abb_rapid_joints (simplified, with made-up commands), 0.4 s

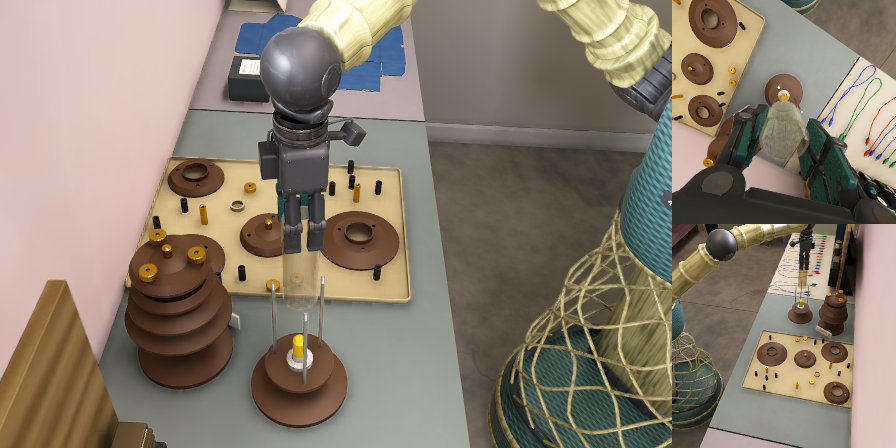R joints 131 13 39 63 -36 -82 -135, 909 -114 1190, -1 0 -100, 31 95 0, 50. Torso joints 601. Base. Camera 1188 421 1765, -38 -62 -69, -87 49 5
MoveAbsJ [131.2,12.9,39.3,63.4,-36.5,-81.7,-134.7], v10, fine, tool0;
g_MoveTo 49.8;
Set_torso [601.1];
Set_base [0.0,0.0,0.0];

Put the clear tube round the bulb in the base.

MoveAbsJ [128.1,14.1,37.2,69.8,-38.2,-72.8,-132.8], v300, fine, tool0;
g_MoveTo 46.9;
